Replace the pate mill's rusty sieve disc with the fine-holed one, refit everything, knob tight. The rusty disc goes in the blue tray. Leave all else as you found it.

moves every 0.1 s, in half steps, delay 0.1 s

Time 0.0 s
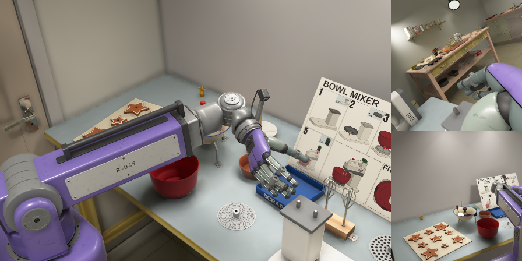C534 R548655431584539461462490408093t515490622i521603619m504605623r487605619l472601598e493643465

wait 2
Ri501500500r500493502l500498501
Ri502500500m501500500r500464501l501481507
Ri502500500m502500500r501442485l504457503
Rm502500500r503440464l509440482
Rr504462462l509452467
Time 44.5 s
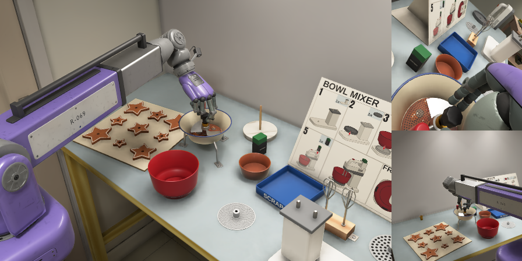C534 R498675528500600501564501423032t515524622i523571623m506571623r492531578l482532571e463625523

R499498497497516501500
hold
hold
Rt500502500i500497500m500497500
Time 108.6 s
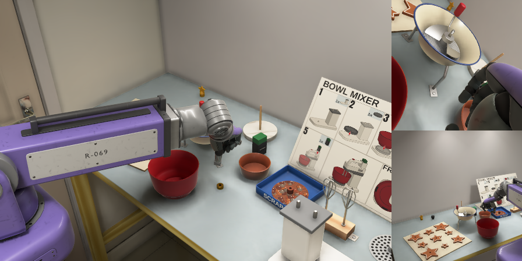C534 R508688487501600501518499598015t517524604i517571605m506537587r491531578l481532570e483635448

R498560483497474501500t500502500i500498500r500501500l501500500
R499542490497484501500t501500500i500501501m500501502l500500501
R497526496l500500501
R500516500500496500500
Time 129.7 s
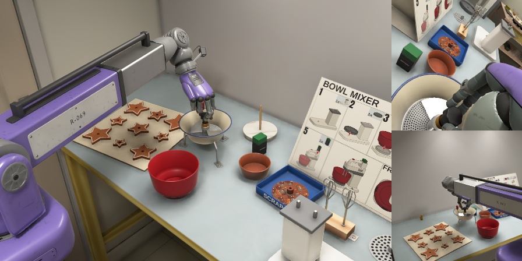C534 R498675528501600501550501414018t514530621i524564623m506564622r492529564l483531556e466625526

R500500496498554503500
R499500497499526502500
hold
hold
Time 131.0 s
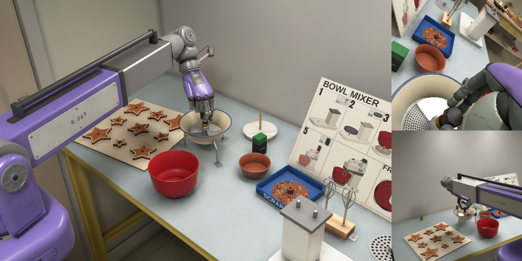C534 R498676528500600500548500412024t515528621i524566622m506566622r493529565l483531556e469625528

R499498497501390498500t500498500i500501500m500502500r499500503l500499504
R499498497503388499500l499500509
R500498496503388499500i500502501r499501509l499500507
R500496496503388499500m500501501l499502507
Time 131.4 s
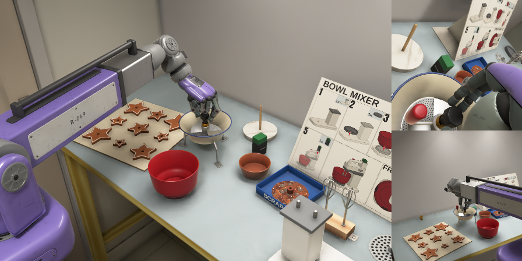C534 R498676528499600499595501470029t515525621i524568622m506570622r492529568l483530560e458625511

R499496497503390499500r500502506l500501506
R499498497503390499500i500501500r500502504l500501506
R499498497503390499500r500501503
R502496497503390499500
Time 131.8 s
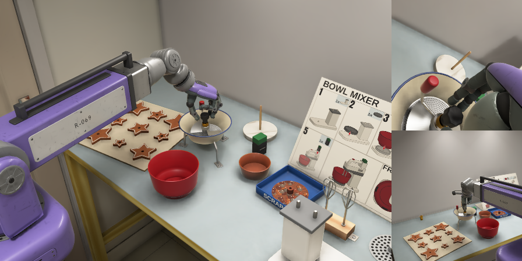C534 R498676527499600499589501546030t515525621i524570623m506571623r492531576l482531568e460625492

R504496497504390500500
R503496499503388502500
R503496499503388502500
R500496500502388501500
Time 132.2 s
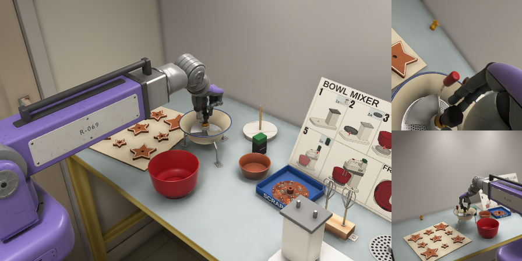C534 R498676527500600499531501595031t515525621i524571623m506571623r492531578l482532570e474625483

R500498500501392503500
R501496498501408503500
R501496498501430503500
R501496498501462503500
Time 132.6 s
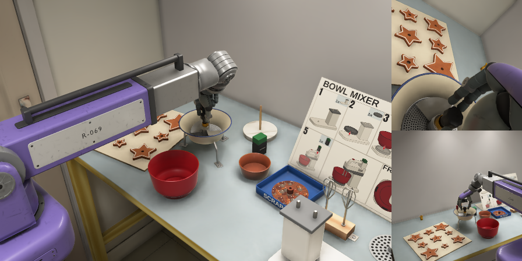C534 R498676527501600500459501591031t515525621i524571623m506571623r492531578l482532570e492625488

R501498498501486503500
hold
hold
hold
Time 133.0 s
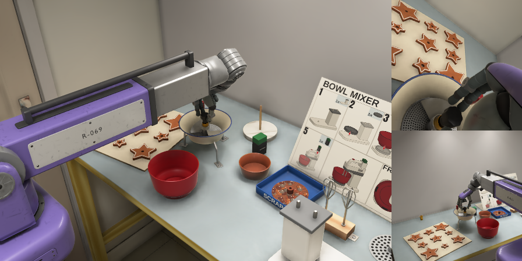C534 R498676527500600500444500583031t515525621i524571623m506571623r492531578l482532570e497625490

Rt500502501i500496500m501496500
Rt500504501i500494500m501494500
Ri500494500m500494500
Rt500505500i500494500m500494500
Rt500501499i500494499m500498499
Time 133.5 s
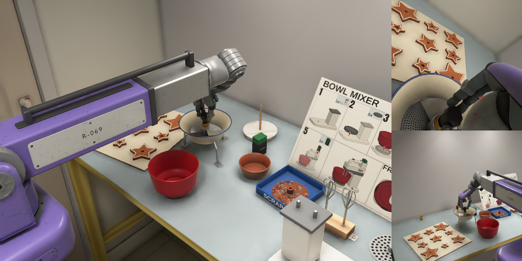C534 R498676527500600500445500583023t515527622i524566623m507566623r492531578l482532570e497625490

Rt500504499i499497500m500497499
Rt501513496i499494499m499493497r500500497l501500499
Rt502520493i498491498m499490496r500499496l502499496
R499498497500510500500t502516495i499492498m500492497r500499496
R499498497500528500500t502516495i499492498m500491497r500499496l502500496
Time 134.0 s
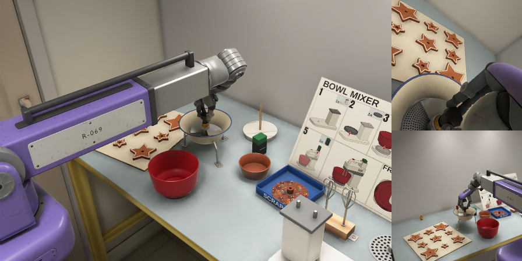C534 R498676527500600500445500584019t515529622i524563623m506564623r492531575l483531567e497625490

R499498497500556500500r500499496l502500496
R499498497500586500500t502517494i498491498r500499496l501500496
R499498497500604500500t502519494i498490498m499490496r500499496l501499496
R499498497500610500500t503521492i498489497m499489495r500499496l500500497
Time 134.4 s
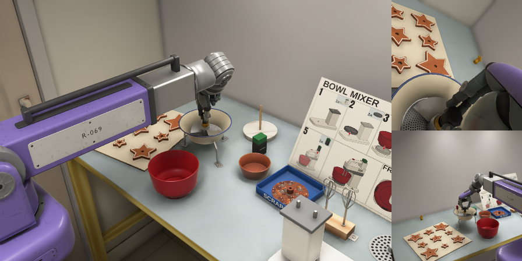C534 R498676527499600500487500599019t515530622i524563623m506564623r492529571l484531562e489625485

R499498497501612498500t503521492i498488497m499488495r500499496l500500497
R499498497501612498500m500488495r500499496
R499498497499612497500r500500496l500500498
R498498499498614499500
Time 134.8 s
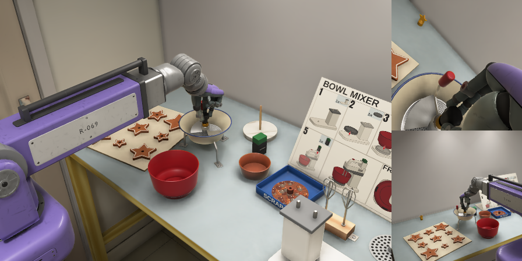C534 R498676527499600500560501580018t515530622i524564623m506563623r492528567l483530558e469625484

R498498499499614497500
R499498497499612497500t502521492i498487497r500500497
R499498497498612499500
R501498498500612500500
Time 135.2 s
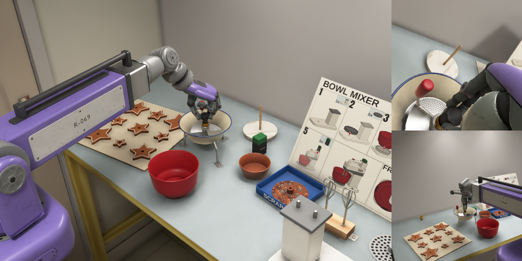C534 R498676527499600501599500514018t516530622i524563623m506563623r492528565l483530557e458625496

R499498497498612499500
R499498497497612501500
R498498499497612501500
R499498497499614502500
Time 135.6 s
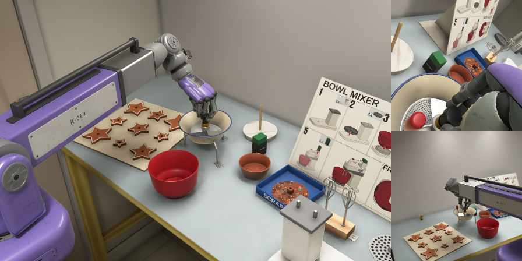C534 R498676527500600501580501440018t515529622i524562623m506563623r492528564l483530557e459625516

R499498497499602502500
R501498498498582503500
R501498498496554503500
R498498499499526502500
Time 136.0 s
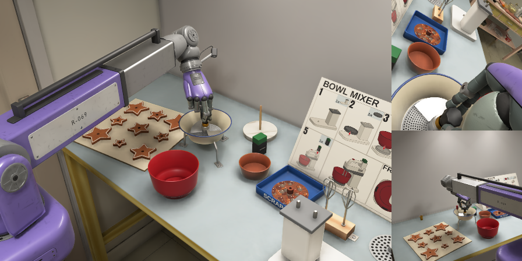C534 R498676527500600501527501404018t514529622i524562623m506563623r492528564l483530557e472625530

hold
R499498497t503520493i498491498m499490496
Rt503522492i498490497m499489496
Rt502517494i498492498m500492497
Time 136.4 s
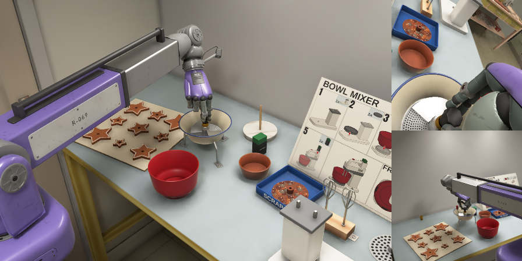C534 R498676527500600501521501402018t514529622i524562623m506563623r492528564l483530557e475625532

Rt501506498i500497499m500497499r500500499
R499498497500498500500t500499500i500499500m501500500r500500501
Ri501500500m500501500r499500500
R499498497500494500500t500499500i499500500r500500499
R501498498500478500500i499501500m500501500r500500499
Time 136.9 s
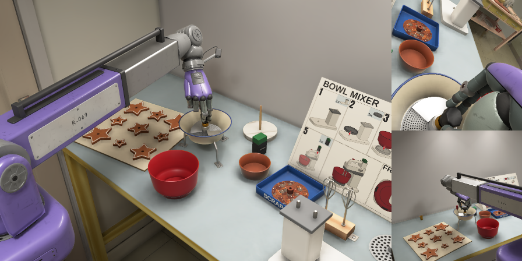C534 R498676527500600500522500402022t515527622i525564623m507564623r492528565l483530557e475625532

R501498498500458500500t500497500i499503500m500503500
R499500497500428500500t500494500i500508500m500507500r500500503l500500502
R499500497500406500500t500496500i500506500m500506499l500500505
R497498496501392498500t500499500r499502508l500501510
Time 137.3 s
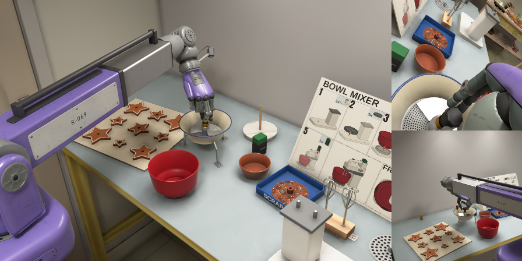C534 R498676527500600500548500412028t515525622i524568623m506568623r493528565l483530557e469625528

R499496497501390498500m500501500r499501506l500501507
R499496497503388499500m500499500
R499498497503388499500t500501500i500499500r500501503l500501502
R499498497503388499500r500501503l500501502
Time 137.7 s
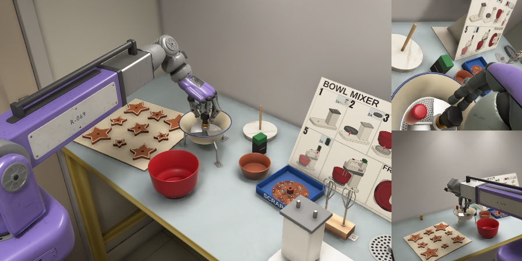C534 R498676528499600499595501470033t515523622i524571623m506571623r492529573l482531565e458625511

R499498497503388499500r500501503l500501502
R500496496503388499500r499501503l500501504
R500496496503390499500
R502498497503390499500l500500503
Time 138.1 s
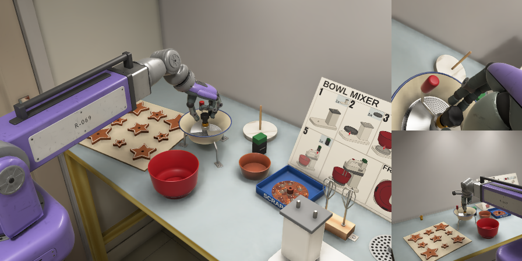C534 R498676527499600499589501546031t515524622i524570623m506571623r492531577l482532568e460625492

R503498499504390500500
R503498499503388502500l500500501
R503496499503390502500
R501496498502390501500
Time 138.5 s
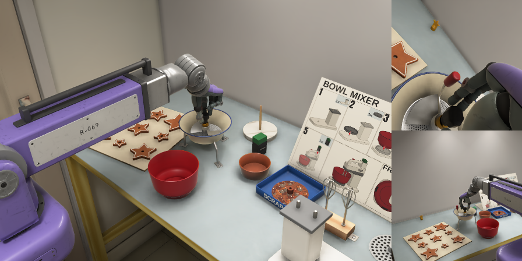C534 R498676527501600499531501595031t515524622i524570623m506571623r491531579l482532570e474625483

R500496500501392503500
R501496498501406503500
R501496498501430503500
R501496498501460503500
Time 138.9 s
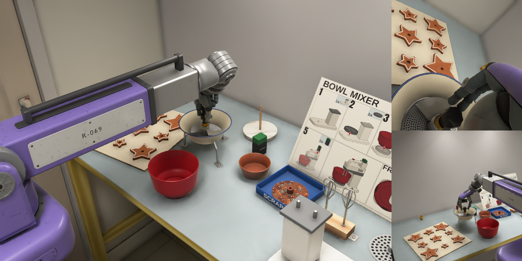C534 R498676527501600500454500589031t515524622i524570623m506571623r491531579l482532570e495625489

hold
R499498497
hold
hold
